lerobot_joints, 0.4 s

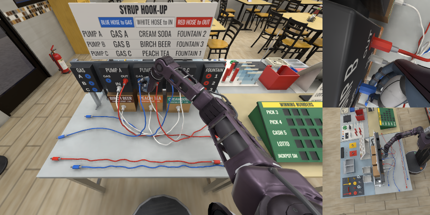R joints 65 17 -51 69 66 -74 162, 651 16 268, 53 79 -29, -16 -24 -96, 8, tips 9 29 103, 22 51 105, 5 50 105, -8 36 47, -18 35 43. Torso joints 725. Base. Head -9 49. Camera 122 -13 664, 66 -10 -75, -15 -99 0
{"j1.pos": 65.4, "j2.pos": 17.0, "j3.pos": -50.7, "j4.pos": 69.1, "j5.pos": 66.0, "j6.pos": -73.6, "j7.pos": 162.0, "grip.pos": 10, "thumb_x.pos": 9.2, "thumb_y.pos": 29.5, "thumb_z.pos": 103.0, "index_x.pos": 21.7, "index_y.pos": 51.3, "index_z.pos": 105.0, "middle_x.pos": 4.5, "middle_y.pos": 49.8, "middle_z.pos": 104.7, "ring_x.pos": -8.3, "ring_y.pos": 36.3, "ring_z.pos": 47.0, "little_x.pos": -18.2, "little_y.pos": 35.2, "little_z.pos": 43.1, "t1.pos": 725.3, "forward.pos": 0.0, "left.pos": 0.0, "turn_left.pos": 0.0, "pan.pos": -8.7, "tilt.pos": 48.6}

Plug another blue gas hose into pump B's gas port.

{"j1.pos": 65.9, "j2.pos": 15.7, "j3.pos": -51.0, "j4.pos": 67.0, "j5.pos": 62.5, "j6.pos": -71.3, "j7.pos": 164.8, "grip.pos": 0, "thumb_x.pos": 17.1, "thumb_y.pos": 60.7, "thumb_z.pos": 85.6, "index_x.pos": 17.2, "index_y.pos": 33.9, "index_z.pos": 97.3, "middle_x.pos": 4.0, "middle_y.pos": 32.0, "middle_z.pos": 95.4, "ring_x.pos": -8.6, "ring_y.pos": 35.8, "ring_z.pos": 47.4, "little_x.pos": -17.9, "little_y.pos": 35.0, "little_z.pos": 43.4, "t1.pos": 725.4, "forward.pos": 0.1, "left.pos": 0.0, "turn_left.pos": 0.0, "pan.pos": -8.7, "tilt.pos": 48.5}
